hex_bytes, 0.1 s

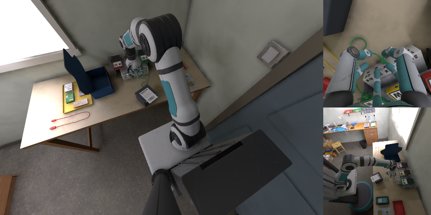R -195 622 620, -1 100 2, -36 -2 93, 48, tips 0 -32 147, 30 -10 146, 19 27 146, -19 26 147, -30 -10 147. Base. Camera 1558, 0 89 46, 100 0 0

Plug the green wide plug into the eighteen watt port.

803805800800800800B23800800800800800800800800800800800800800800800800800800
